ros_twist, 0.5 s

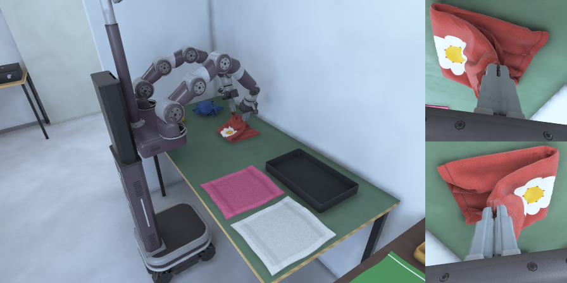R 550 -83 911, 1 34 -94, -100 5 1, 5. L 563 61 913, -1 -34 -94, 100 -4 0, 2. Base. Camera -292 -1237 1629, 40 76 -52, 86 -51 -7

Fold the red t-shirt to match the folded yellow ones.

right_twist: {linear: {x: 0.063, y: -0.005, z: -0.078}, angular: {x: 0.00, y: 0.00, z: 0.00}}
right_gripper: {position: 0.007}
left_twist: {linear: {x: 0.064, y: -0.004, z: -0.078}, angular: {x: 0.00, y: 0.00, z: 0.00}}
left_gripper: {position: 0.000}
cmd_vel: {linear: {x: 0.000, y: 0.000}, angular: {z: 0.000}}
